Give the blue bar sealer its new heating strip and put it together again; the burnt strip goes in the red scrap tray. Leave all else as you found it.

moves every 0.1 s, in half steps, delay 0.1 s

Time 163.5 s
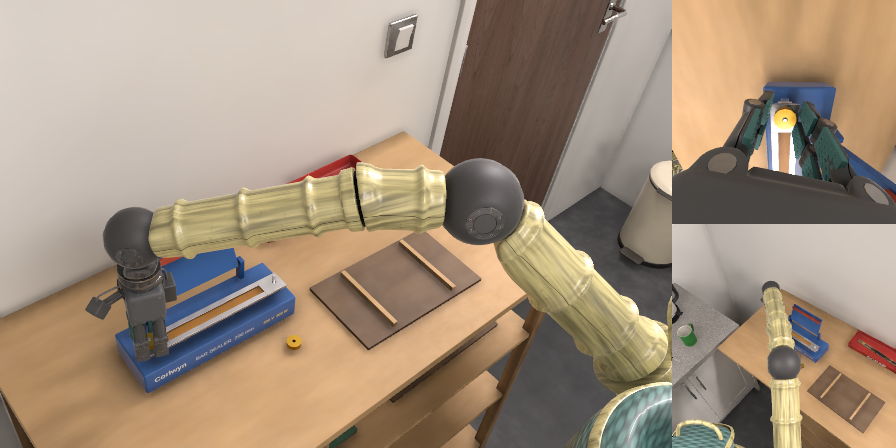C543 R446738428500600500455500589036e563651428

R500500503502392501500e504514557
R500500500501390498500
R500500500501390498500
R500500500500390500500e500522552
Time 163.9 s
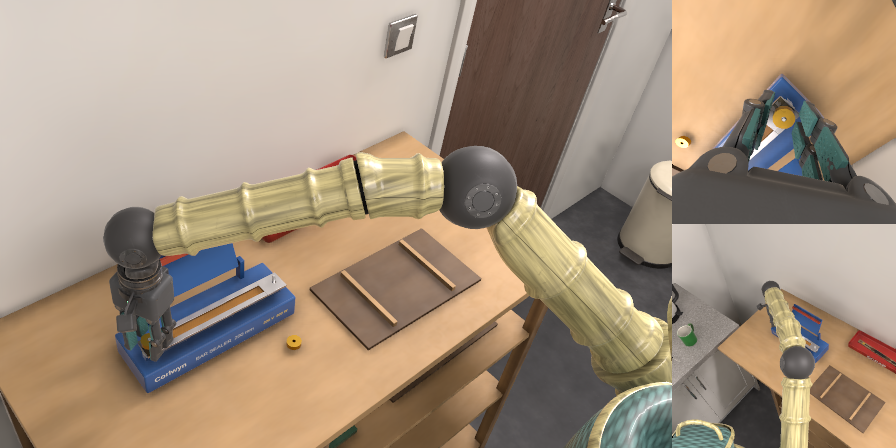C543 R446738428500600500405500531036e563654438

R500498500500390500500
R499500502500390500500
R501502498501388498500e497528545
R501500498501390498500
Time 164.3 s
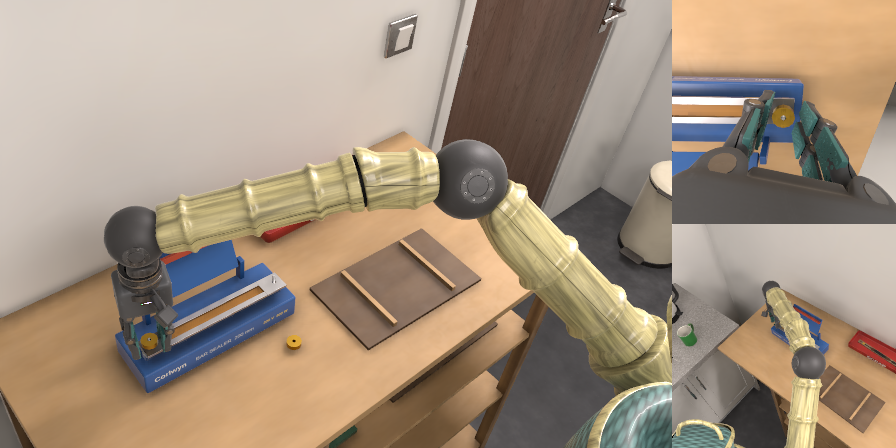C543 R446738429500600500413500451036e563658448

R500500500500390500500
R500500500500390500500e496530536
R501500498501388498500
R500502500501390498500e494532533
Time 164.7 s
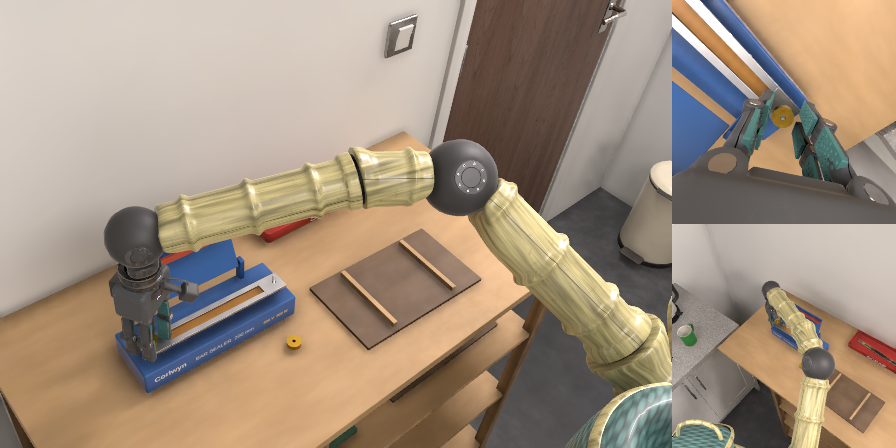C543 R446738428500600500476500403036e562664456

R500500500500390500500
R500500500500390500500e497528528
R500500500502390501500
R500500500502390501500e495528524
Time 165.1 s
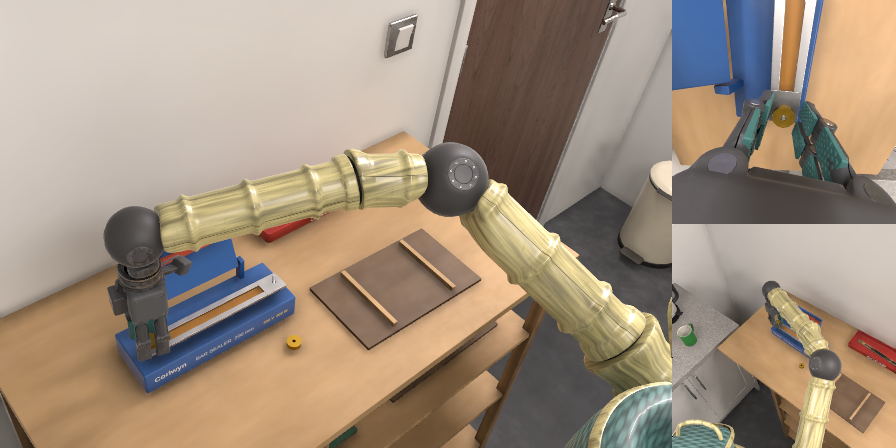C543 R446738429500600500555500417036e561670463

R501500498501390498500
R501502498501390498500e493532520
R498500499500392500500
R500500500500394500500e494528518
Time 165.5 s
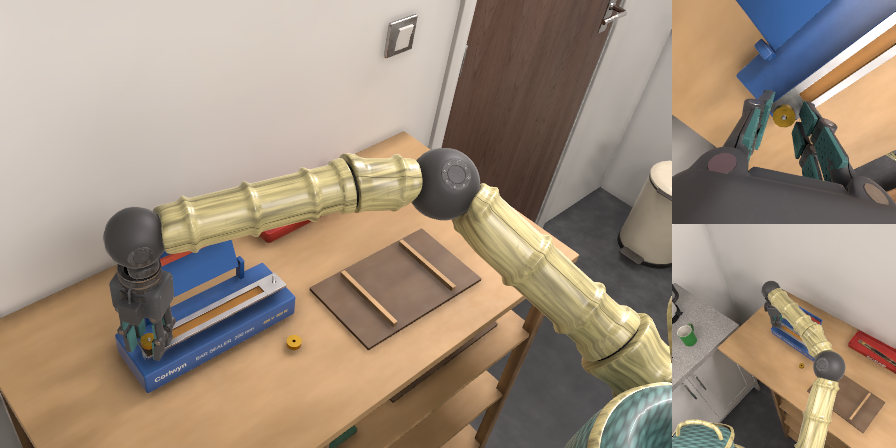C543 R446738428500600500599500483036e560676467

R500498500500394500500
R501502498501396498500e495526514
R501500498503418500500
R500500500500446500480
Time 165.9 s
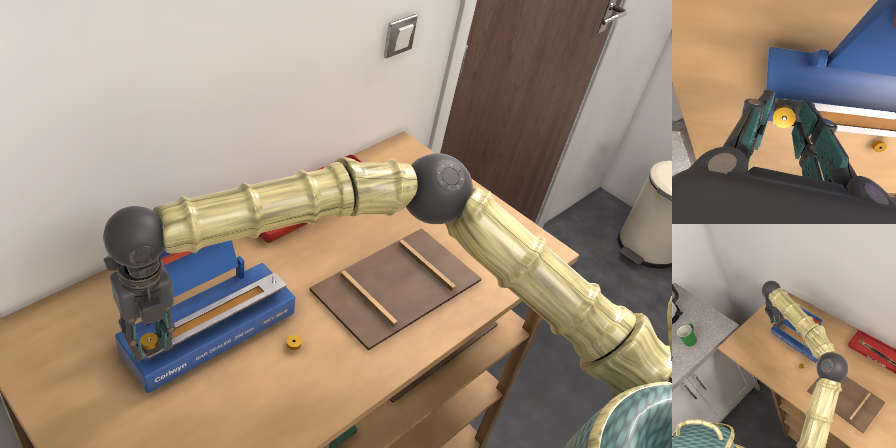C543 R446738428500600500583500556036e559682471

R500498500500484500500
R500500500500520500500
R500500497500556500500e503492495
R500500497500586500500
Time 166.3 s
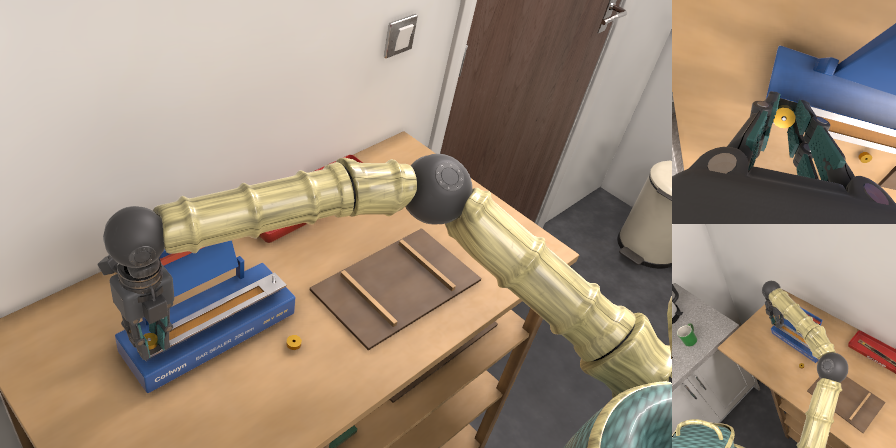C543 R446738429500600500581500558023e559682471

R501500498499602502500e504480491
R501500498499606502504
R501500498499606502500
R501500498500608500500e504474484
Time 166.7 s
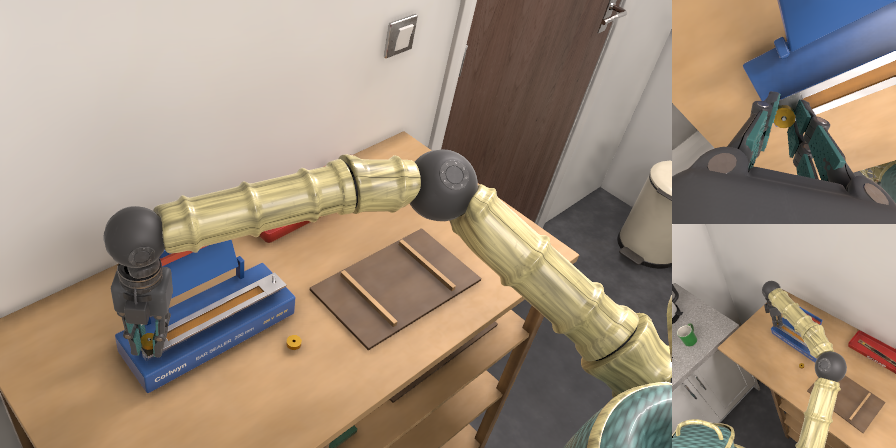C543 R446738429500600500599500488023e560678469

R500500497500610500500
R500500497499610502500e504474481
R500500497499610502500
R501500498499610502500
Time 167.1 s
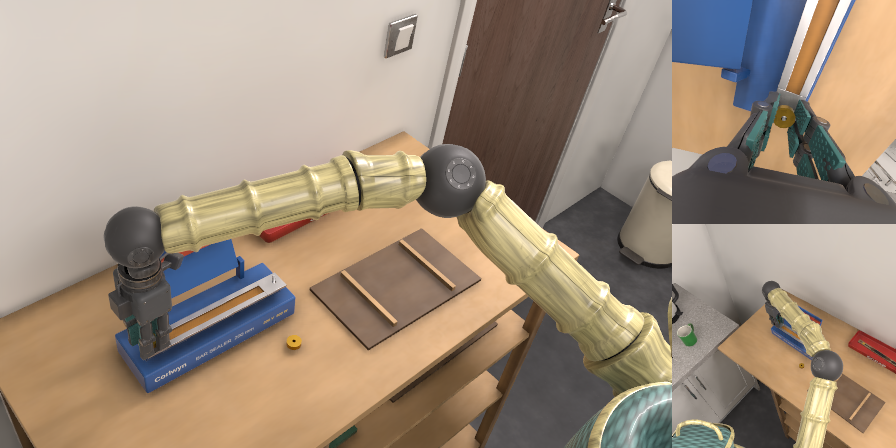C543 R446738429500600500559500419023e561673465

R501500498500612500500e504472474
R501500498498610499500
R500500497497610500500
R500500497500610500500e503474468
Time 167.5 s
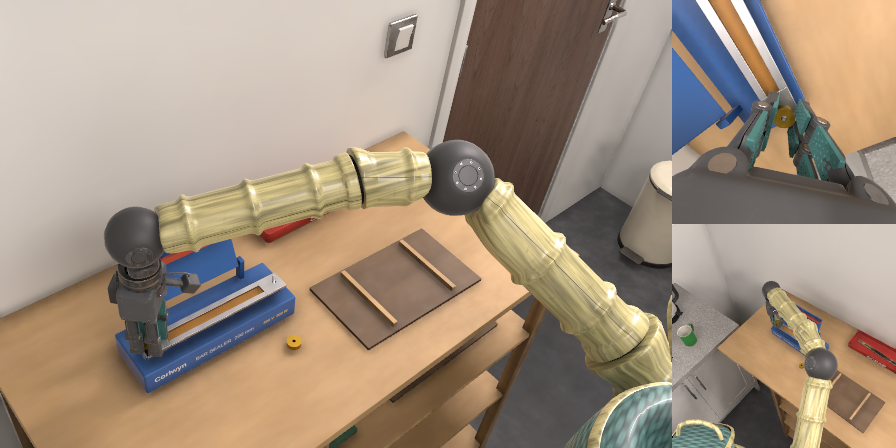C543 R446738429500600500481500402023e562666459

R500500497500610500500
R501500498499610502500
R500500497499610502500e504474464
R500498497500610500500
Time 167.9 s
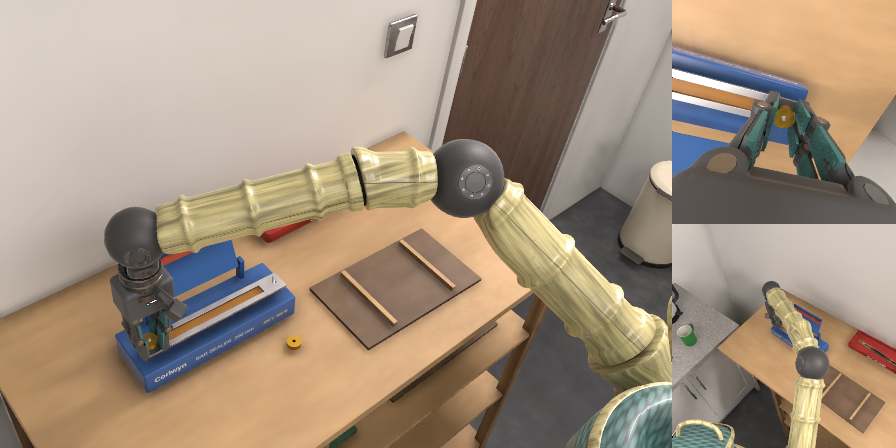C543 R446738429500600500415500447023e563660451

R500498497499610502500
R500498497499610502500e502478460
R500498497499610502500
R500498497499610502500
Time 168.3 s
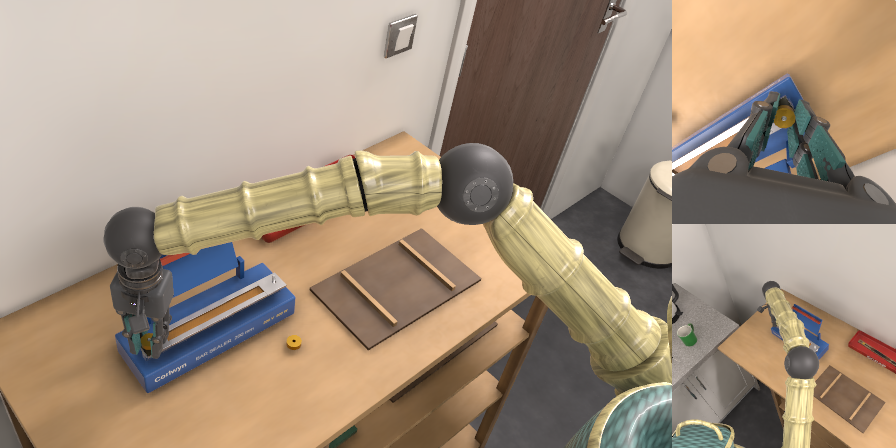C543 R446738429500600500403500526023e563655442

R500498497500610500500e499482450
R500498497500610500500
R500498497500592500500
R500498497500562500500
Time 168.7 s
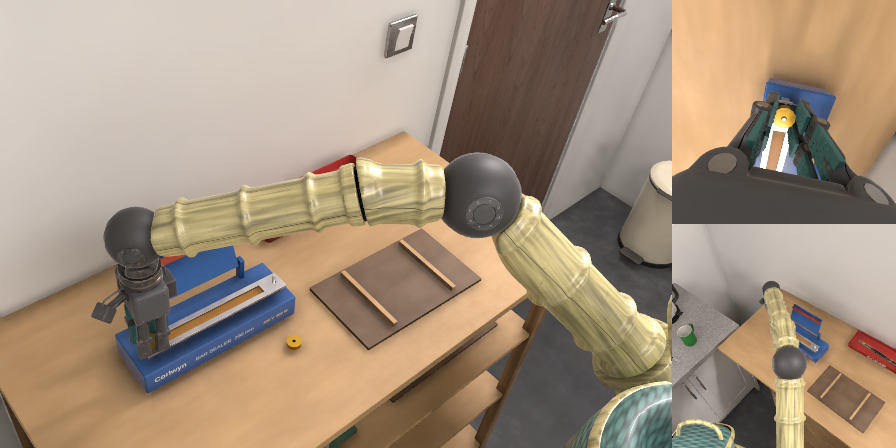C543 R446738429500600500452500588023e563651432

R500498497500534500500
hold
hold
R501498498500496500513
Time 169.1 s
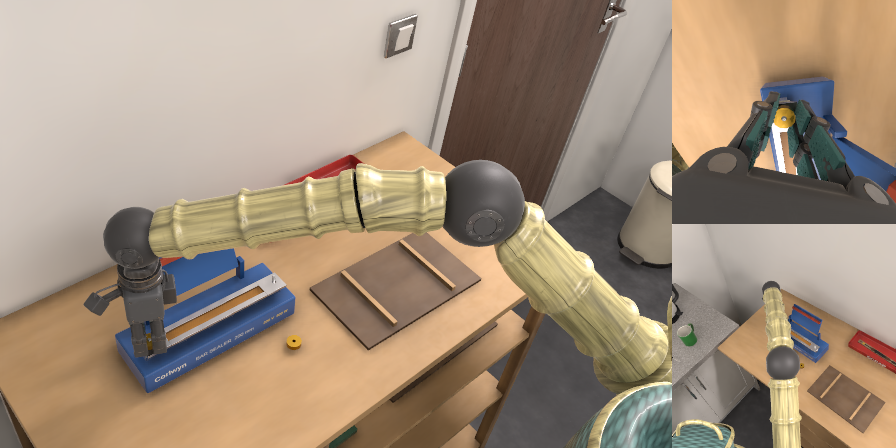C543 R446738429500600500473500596023e563651427

R501498498500484500500
R500498497500464500500e502504524
R500500500500432500500
R500500503500404500500e503512551
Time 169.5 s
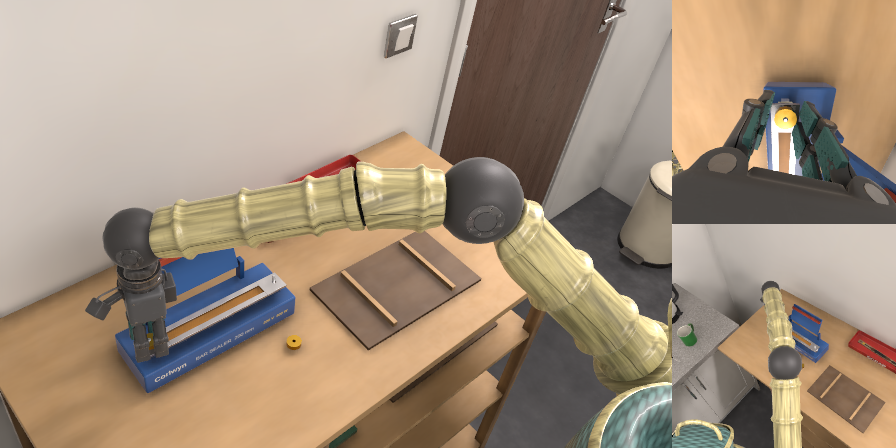C543 R446738428500600500455500589036e563651428

R502500501500392500500
R500500500500390500500e500518554
R500500500500392500500
R500500500500390500500e498524550
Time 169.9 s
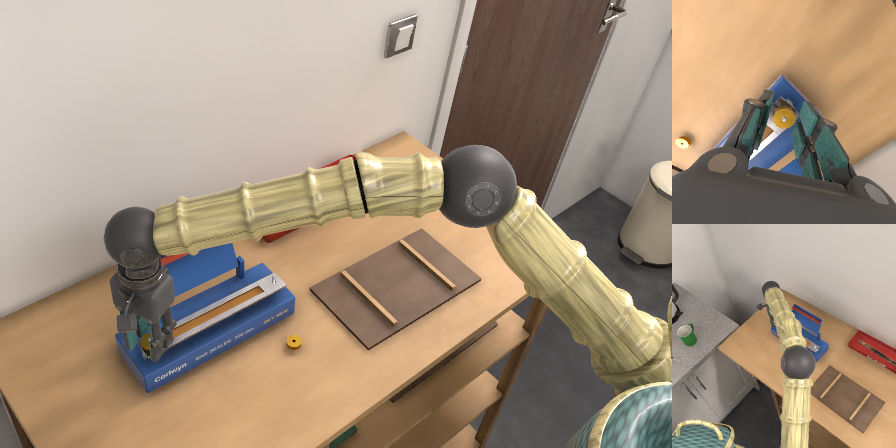C543 R446738428500600500405500530036e563654439

R500500500502390501500
R500500500502390501500e497526545
R500500500501390498500
R500500500501390498500e495530541
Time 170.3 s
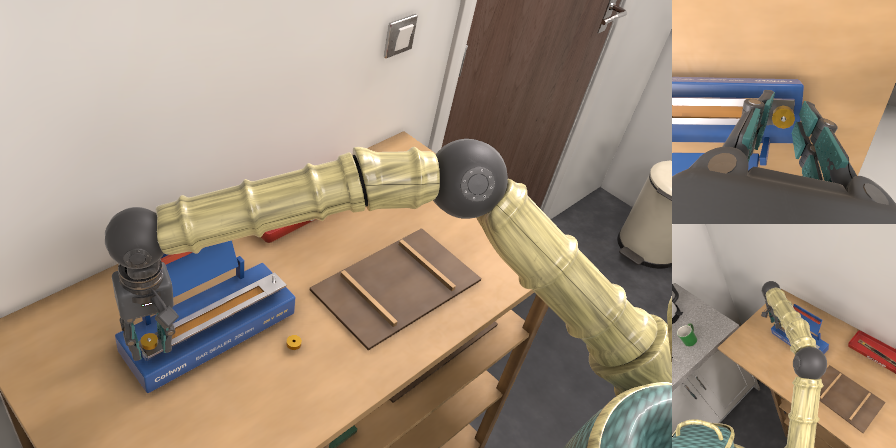C543 R446738428500600500413500451036e563658449

R500500500501390498500
R500500500500390500500e496530536
R500500497500390500500
R500502500500390500500e495530531
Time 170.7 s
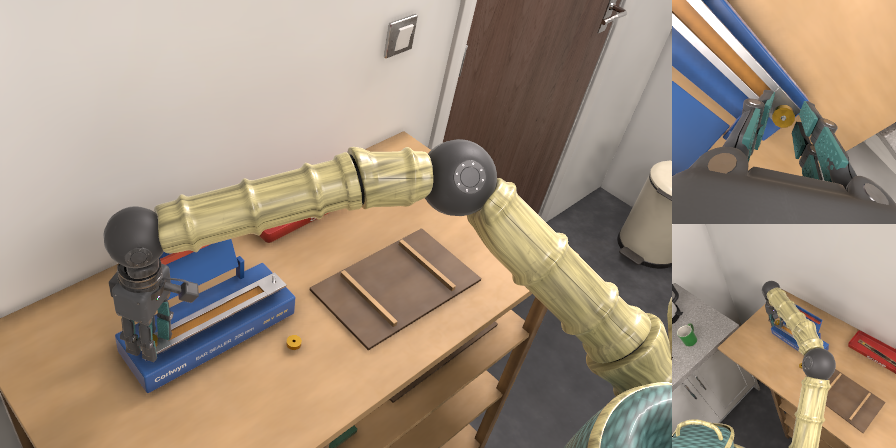C543 R446738429500600500477500403036e562665457

R501500498501388498500
R501500498503390500500e496530526
R500500500502390501500
R499500502500392500500
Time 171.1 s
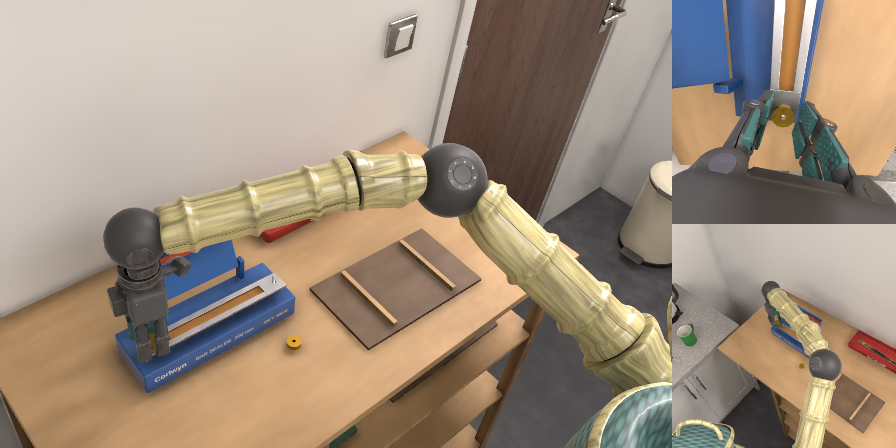C543 R446738428500600500556500417036e561671463

R500500500501390498500e493530520
R500500497501390498500
R500502500500392500500e495530521
R502500501500394500500
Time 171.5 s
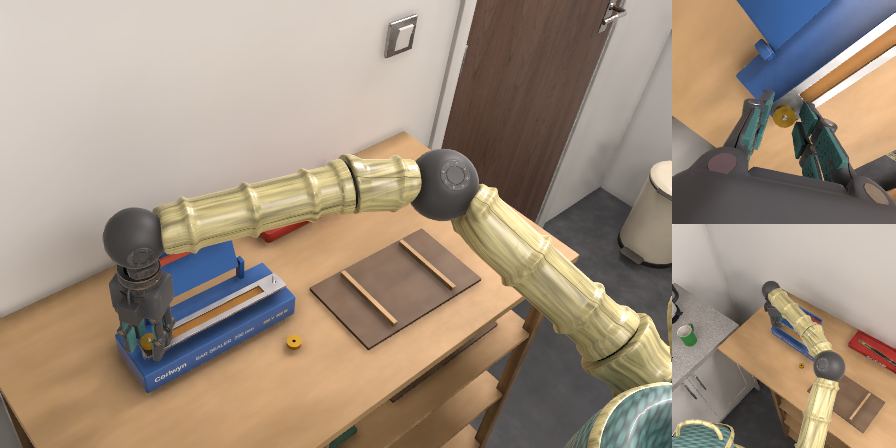C543 R446738428500600500599500484036e560677467

R501500498500396500500e496526516
R500500497500396500500
R500500500502416501500
R500500500502446501480e497514505
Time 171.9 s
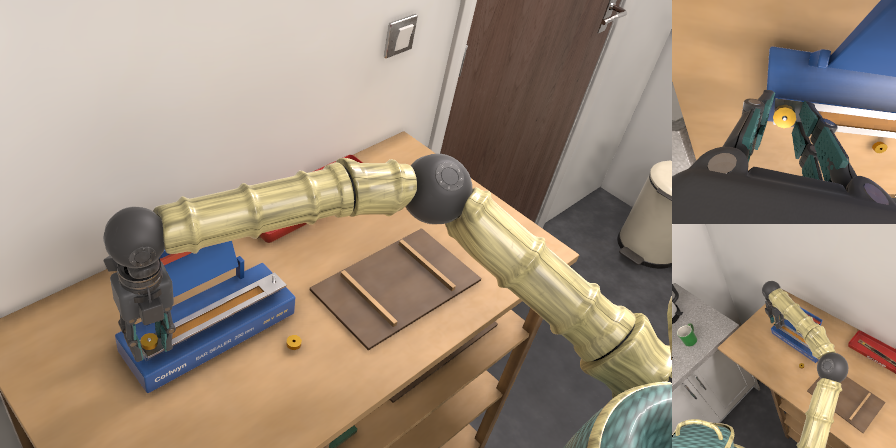C543 R446738428500600499583500557036e559682471

R501498498500484500500
R500500500498520499500
R501500498500558500500
R501500498500588500500e503480490
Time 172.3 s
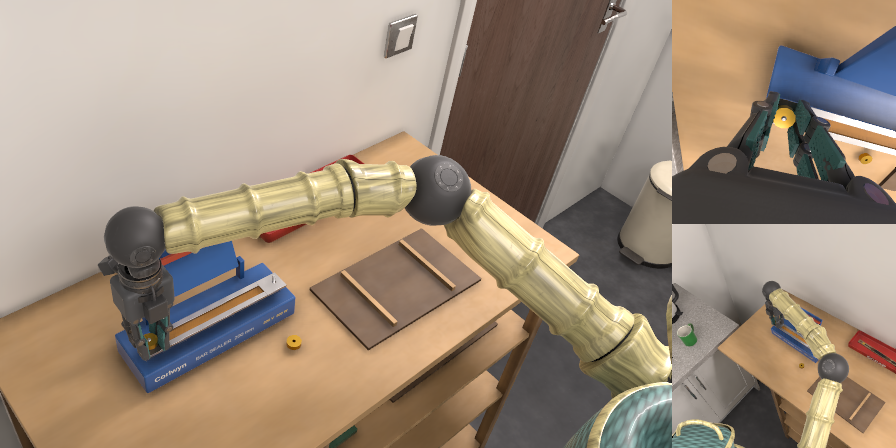C543 R446738429500600499581500559023e559684471

R501500498500602500500
R500500497500604500504e502480487
R500500497500606500500
R501500498499608502500
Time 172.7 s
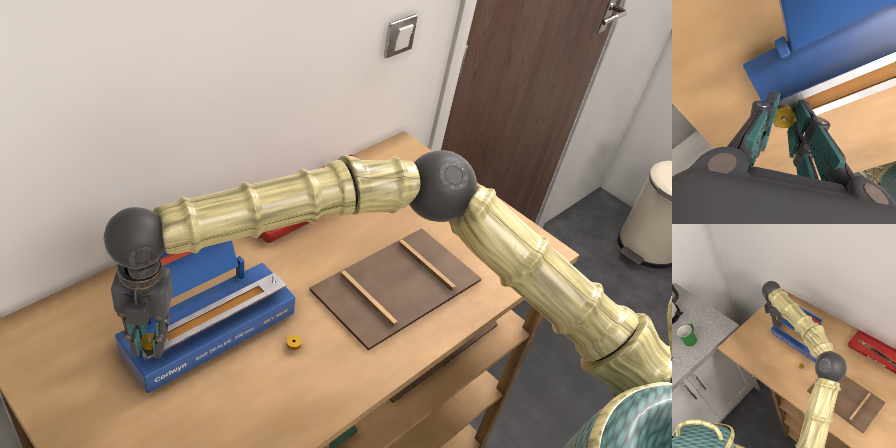C543 R446738429500600500599500488023e559679469

R501500498499610502500e506472482
R500498500500610500500
R501498498500610500500e505474479
R500498497499612502500
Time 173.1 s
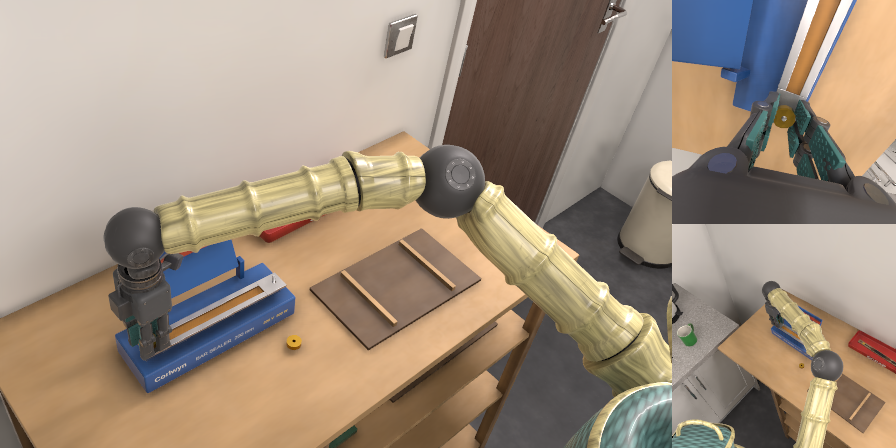C543 R446738429500600500559500419023e561673465

R500498497499610502500
R501498498500610500500e504472474
R501498498500610500500
R501498498497610500500
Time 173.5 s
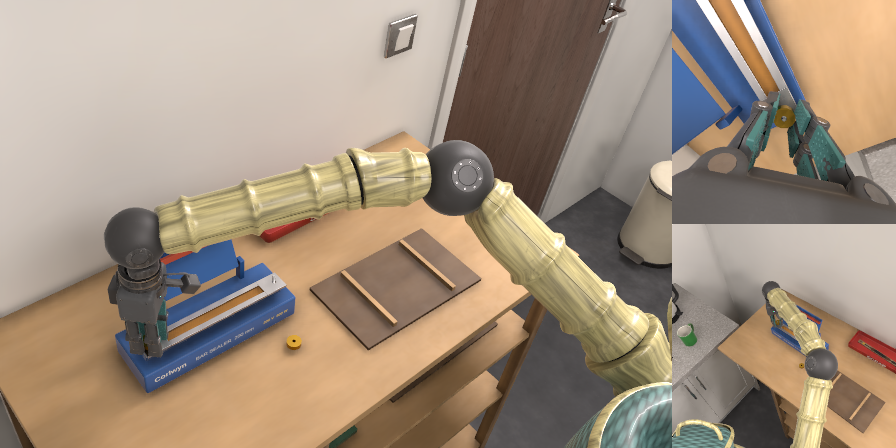C543 R446738429500600500482500402023e562667459

R500498497499610502500e503474468
R500498497500610500500
R500498497500610500500
R500498497499610502500e504474461
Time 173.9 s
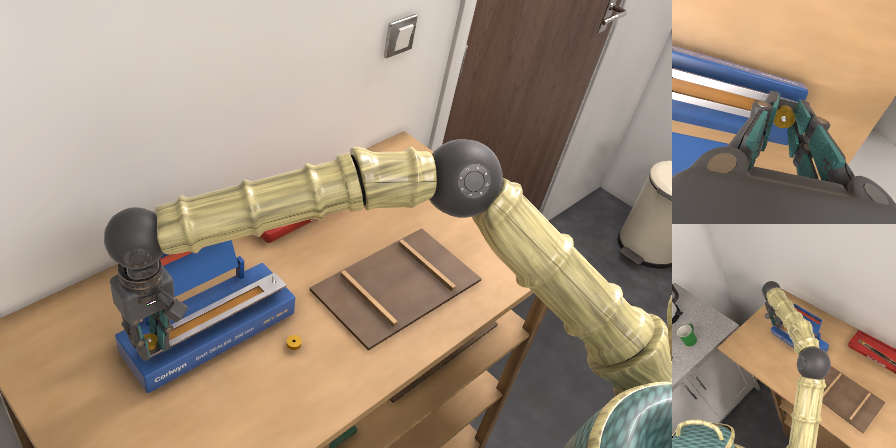C543 R446739429500600500415500447023e562661452

R500498497499610502500
R501498498499610502500
R500498497500610500500e502478457
R500498497500612500500
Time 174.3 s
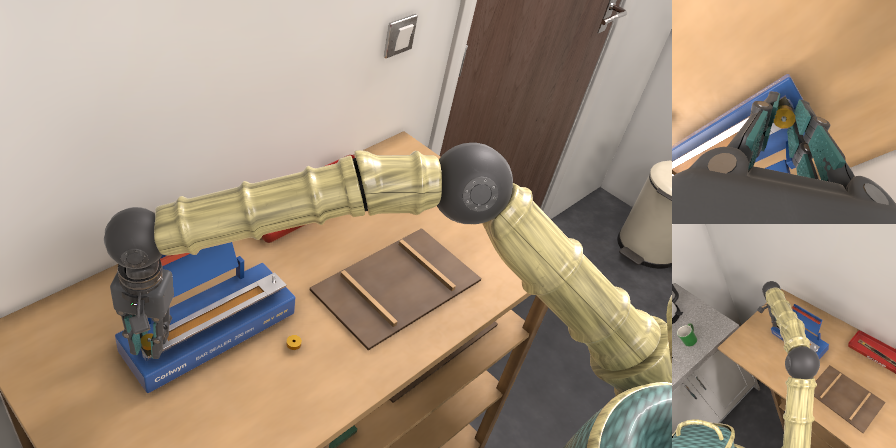C543 R446739429500600500403500525023e563655443

R501498498499610502500
R501498498499610502500e500484448
R501498498500594500500
R500498497500564500500
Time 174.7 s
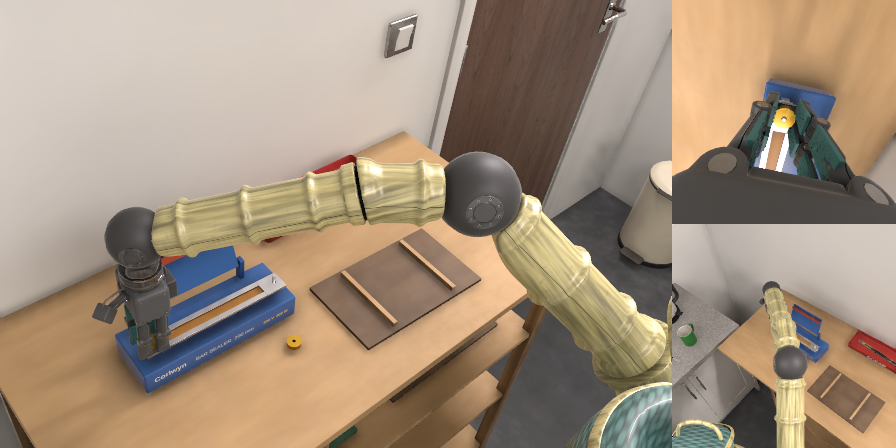C543 R446739429500600500450500587024e563652433

R500498497500538500500
hold
hold
R501498498500504500518
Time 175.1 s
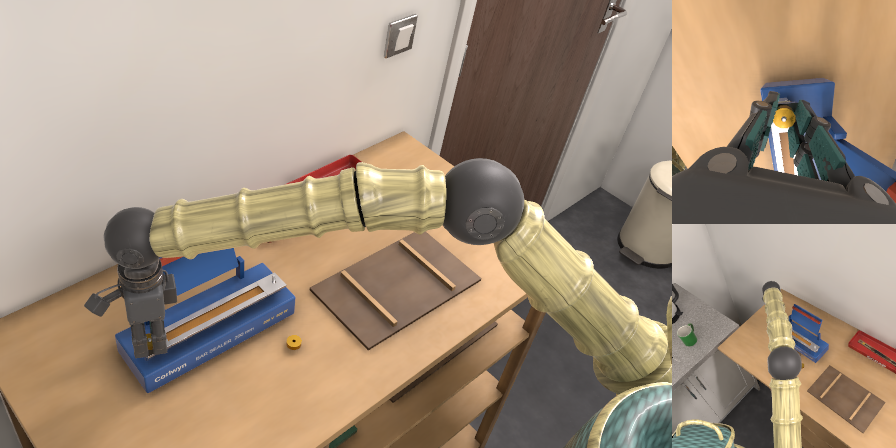C543 R446739429500600500470500595024e563651428

hold
hold
R500500500
hold
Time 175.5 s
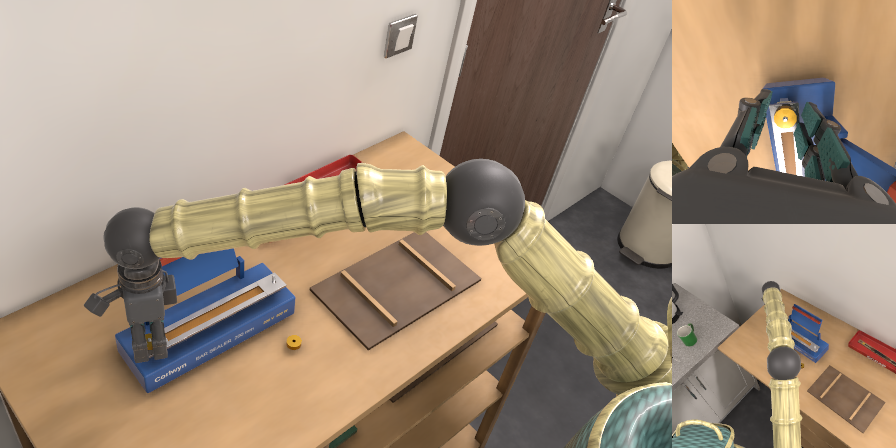C543 R446738428500600500472500596042e563651427

hold
hold
R500486500500498500500
R502472501500494500500e507492507
R506460502500478500500e513488517
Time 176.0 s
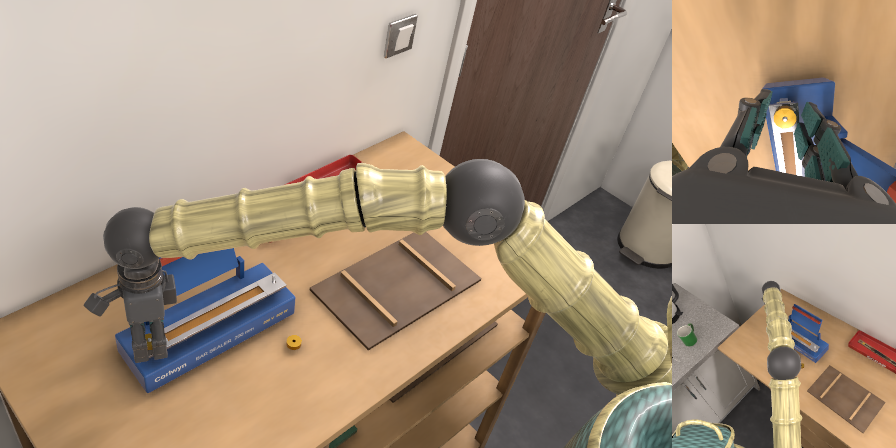C543 R446738429500600500471500596042e563651427

R515460503500458500500e520484524
R529472508500434500500e528480540
R541484512500412500504e538478557
R550494516500400500500e544480569
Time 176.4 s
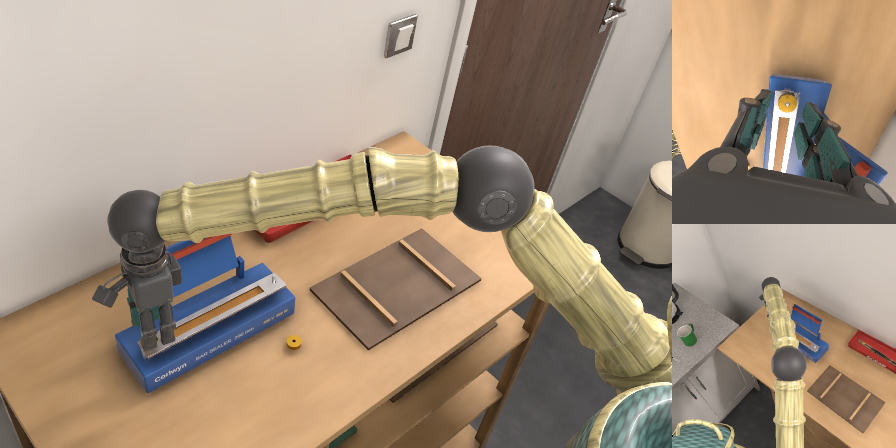C543 R449730430500600500444500583042e567647433

R556498518501396498500e547484575
R557498516501396498500e546490580
R556498518501394498500e545496581
R556500518500394500500e545502581
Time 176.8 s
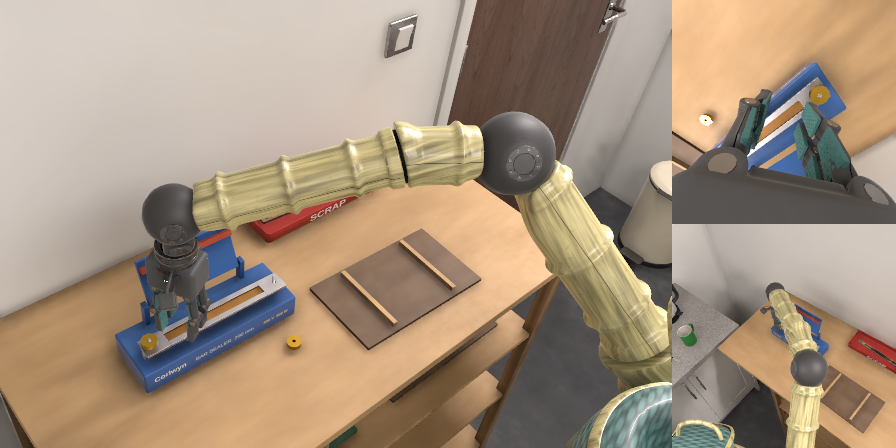C543 R460729433500600500402500522044e577643449

R554500517500396500500e543508580
R557500516501394498500e543514580
R557500516501396498500e540518578
R556502518501396498500e540522578
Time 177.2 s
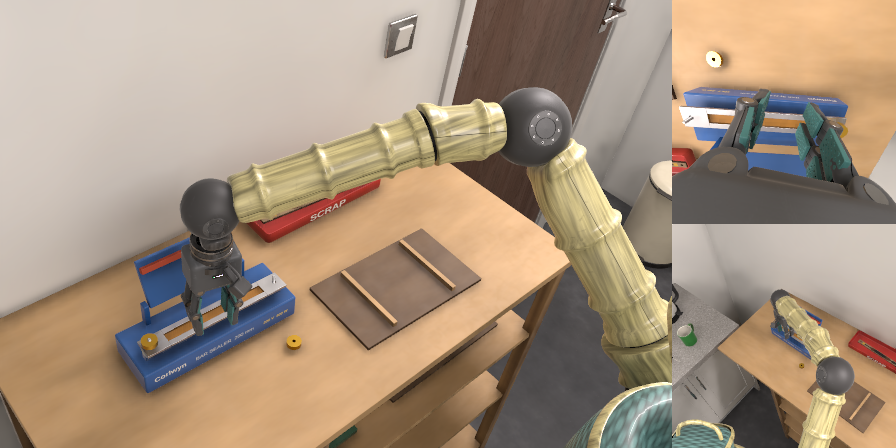C543 R472729437499600500416499446046e587644466

R556500518501396498500e541526576
R556500518501394498500e541530574
R557500516500394497500e537534571
R556500515500394497500e537538568
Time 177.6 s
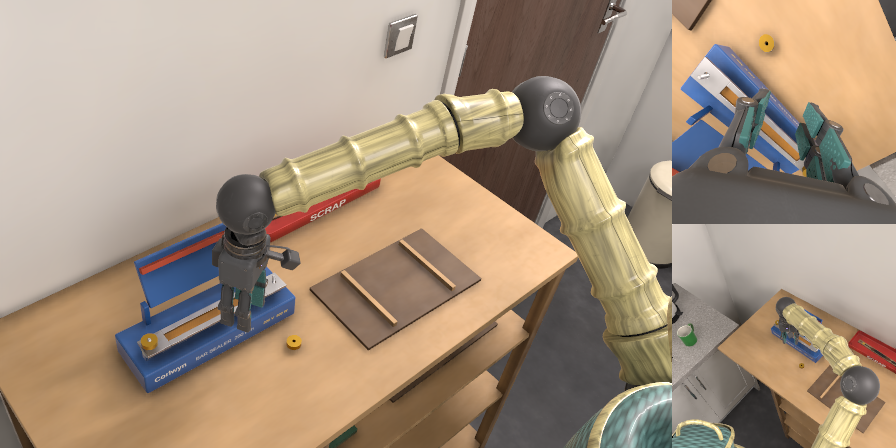C543 R485729441499600500478500402046e596650483

R554504517501396498500e535540564
R548512515501396498500e531544559
R541522512501396498500e522548555
R532536511501396498500e513554551
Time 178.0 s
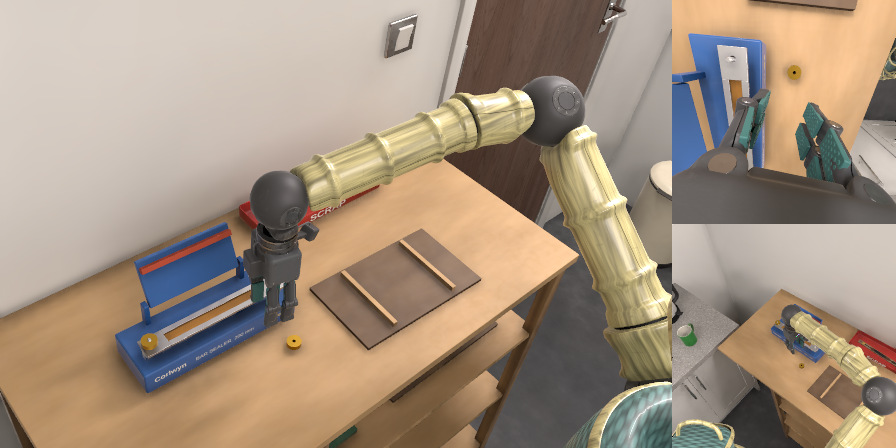C543 R496730445499600500554500416046e604658497

R524546508501396498500e506558546
R521554505501396498500e501560543
R521554505501398498500e502558538
R516552504500406500500e501554533
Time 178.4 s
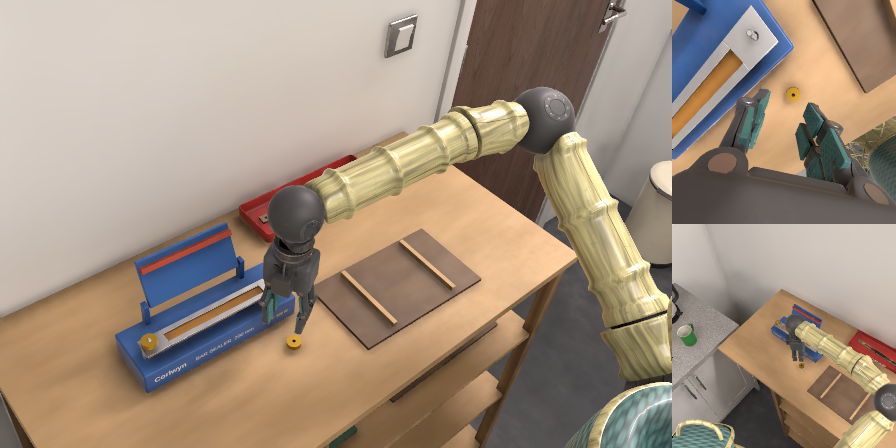C543 R502740447500600500598500478046e606670507

R515550503500416500500e500550527
R510542503500440500500e498540520
R506532502501466498500
R503516500500486500500
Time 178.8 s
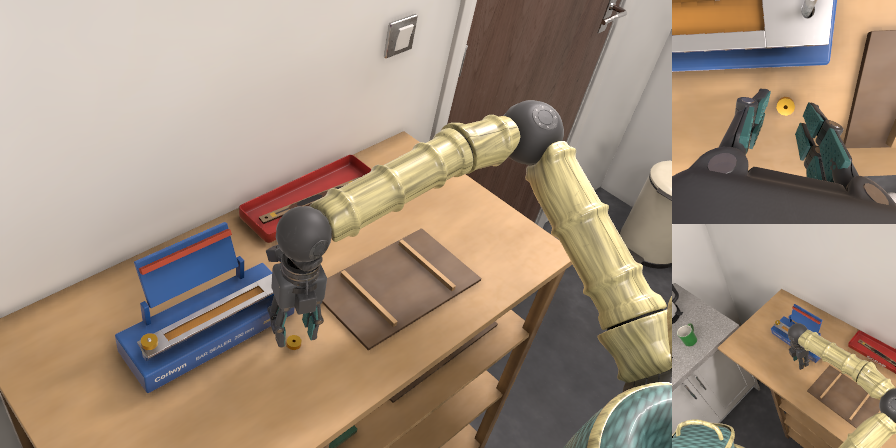C543 R505750448500600500593500538046e606681513

R501508498
R500502500500500500500
hold
hold
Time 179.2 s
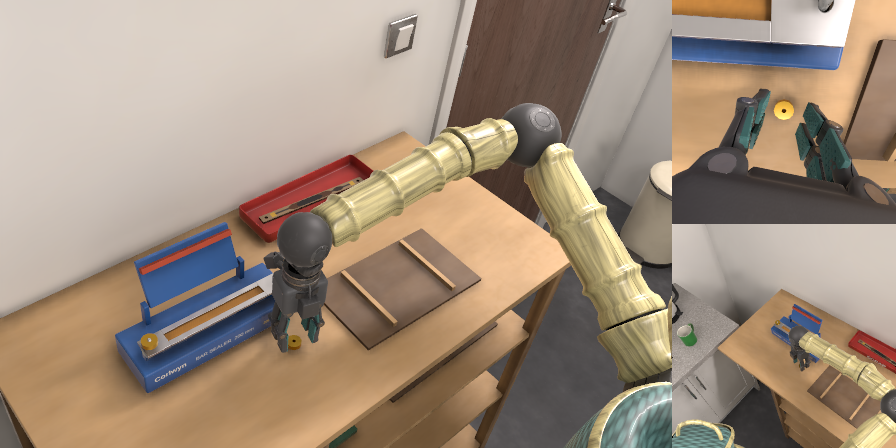C543 R506753448500600500590500544046e606682514

hold
hold
R500506500
R501512498
R501518498
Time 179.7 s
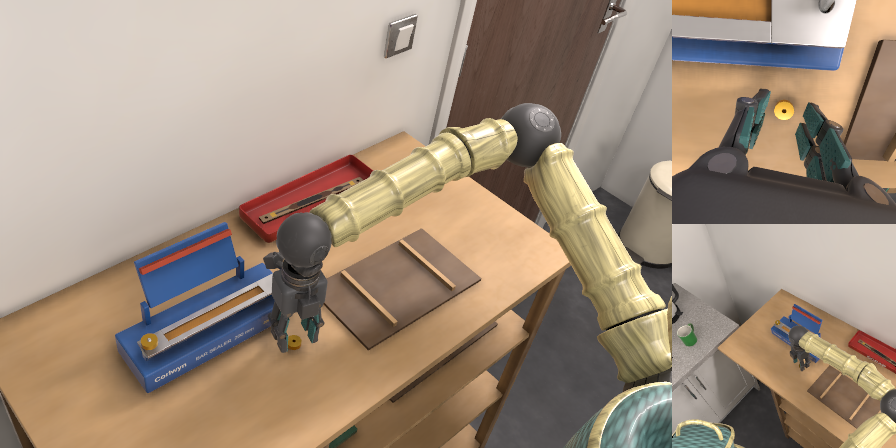C543 R506753448500600500590500544046e606682514

R498520499
R498518499
R500514500
R500508500
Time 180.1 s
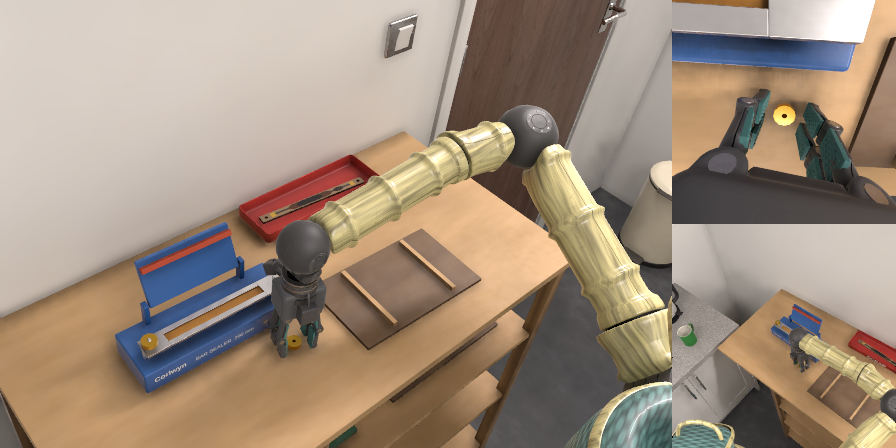C543 R506757448500600500590500544046e605683514

hold
hold
R501500498500500500470
hold
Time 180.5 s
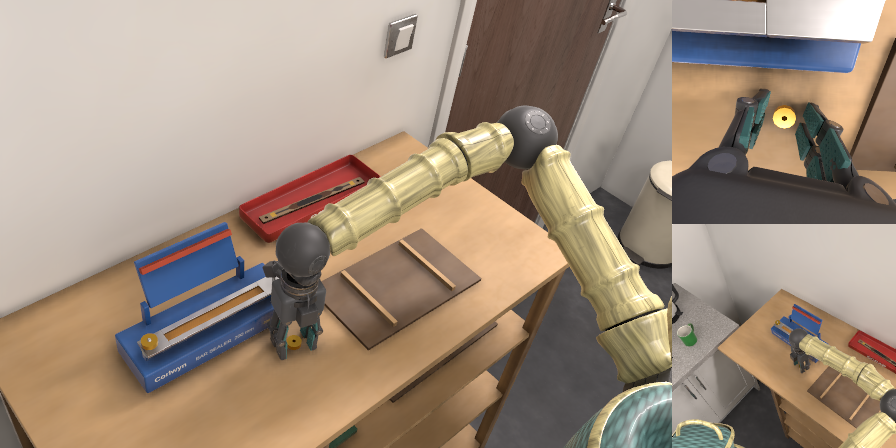C543 R506758448500600500590500544046e605684514

hold
hold
hold
hold
hold
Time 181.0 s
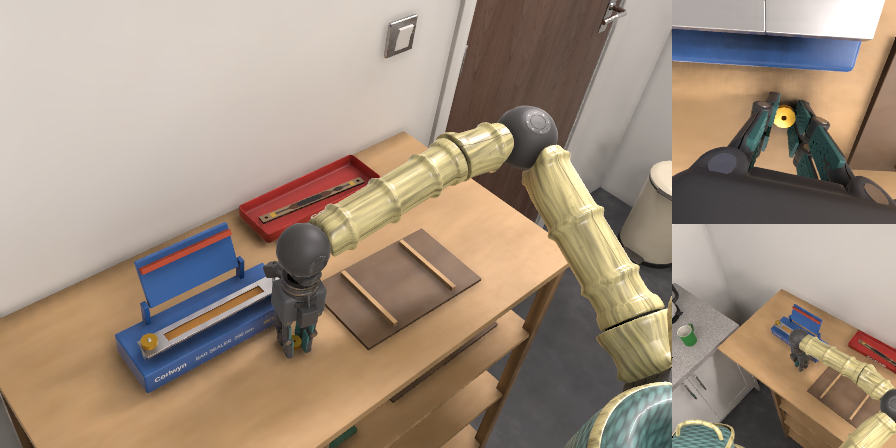C543 R506758448500600500590500544023e605684515

hold
R500486500500496500500
R499470502500492500500e503496500
R497450505500478500500e506494499
R495436511500460500500e506492499
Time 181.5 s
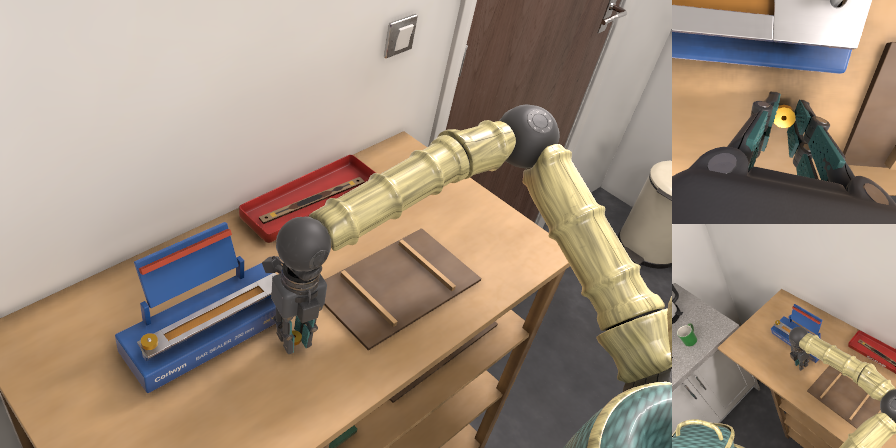C543 R506754448500600500588500548023e605683515

R490422517503440500500e506492499
R485416524503424500500e501494498
R481422533501416498500e500502500
R476438544501414498500e496510502
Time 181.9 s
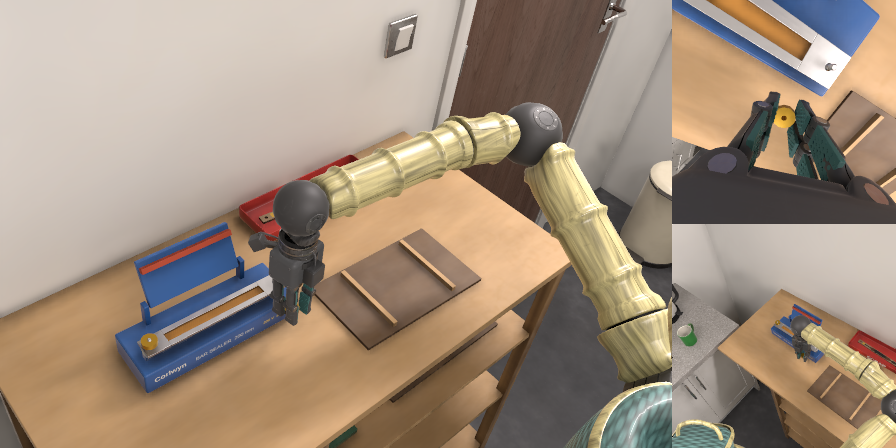C543 R503737453500600500556500583023e606682514

R469462557500418500500e494518505
R467482560500426500500e490524507
R472500549502444501500e490526507
R481508533502464501500
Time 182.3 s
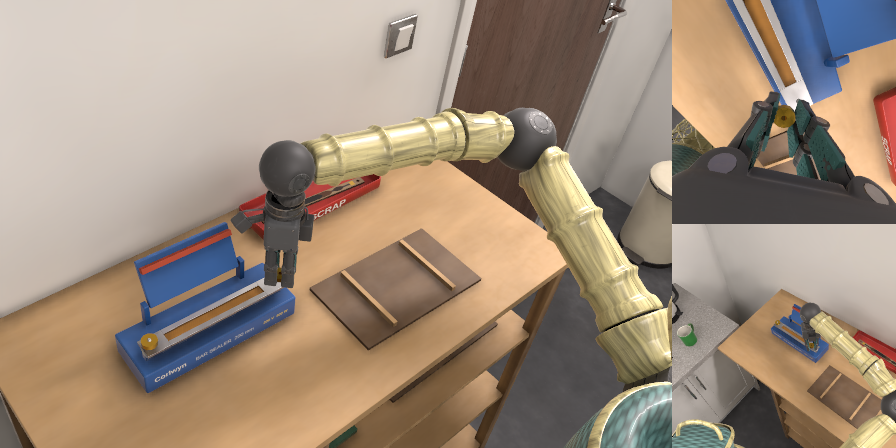C543 R496730464500600499502501600023e605685515

R491512516503482500500
R495510506
R500506500502498501500
hold
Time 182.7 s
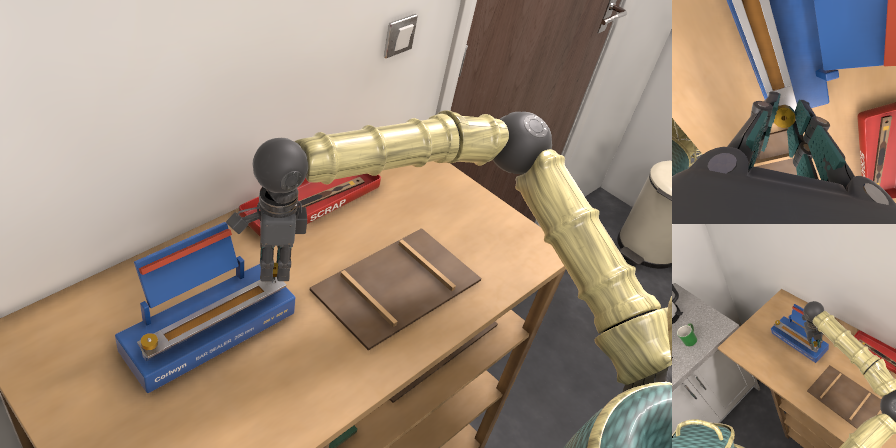C543 R494732468500600500490500599023e604688516

R500500500
R498500499
hold
hold
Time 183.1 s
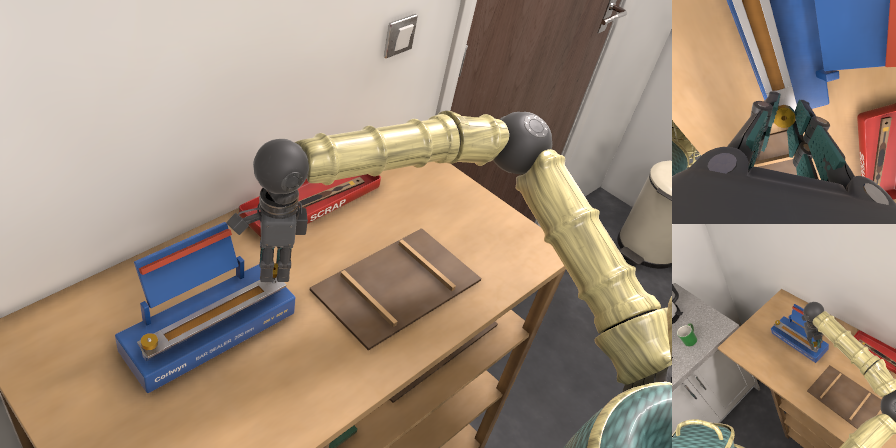C543 R494732468500600500489500599023e604688516

hold
R500502500498502499500
R500504500498504499500
R498504499500514500500
R500504497500526500500
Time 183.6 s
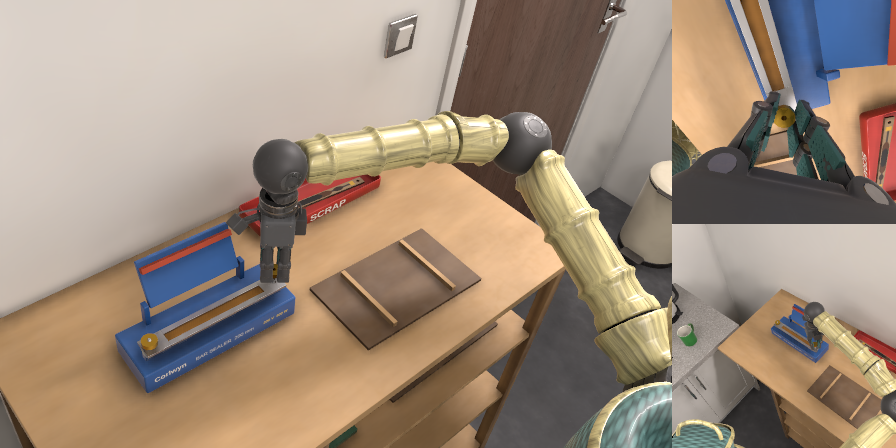C543 R494733468500600500492500600023e604689516

R500506497500540500500e501496498
R498506499500548500500
R500506500500548500500
R500506500500540500500
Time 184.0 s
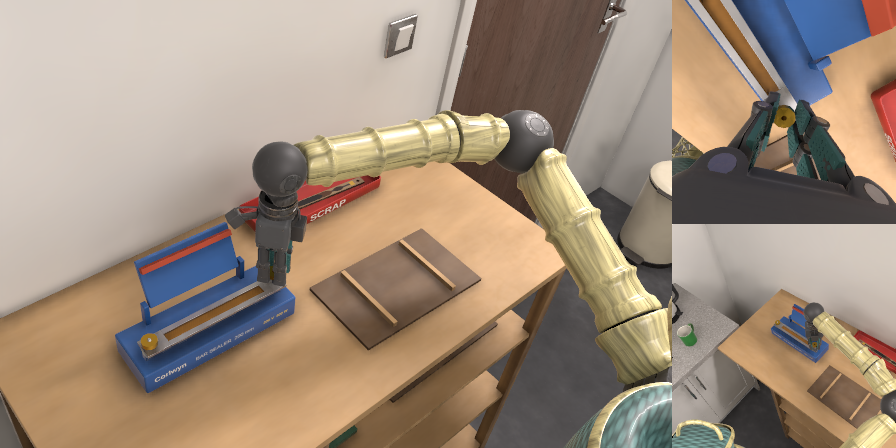C543 R494734468500600500522500598023e604687516

R500502497500526500500e502500501
R500500497500512500500
hold
hold
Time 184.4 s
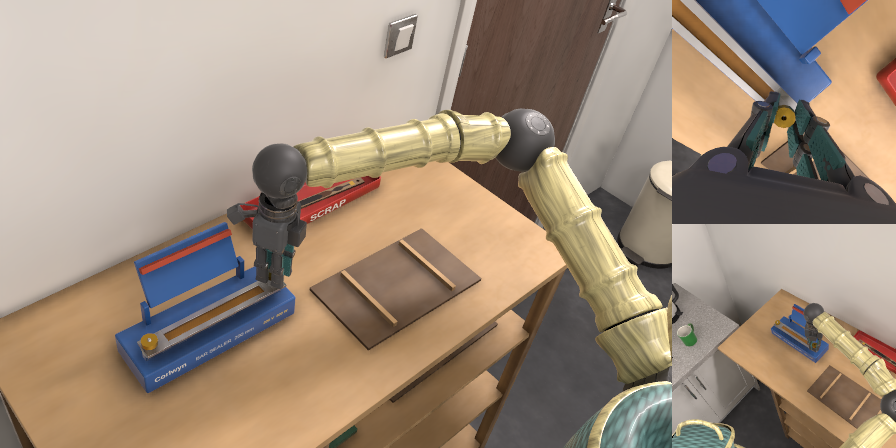C543 R494735468500600500538500592023e605686515

R500504500
R500510500
R498514499
R500510497500504500500
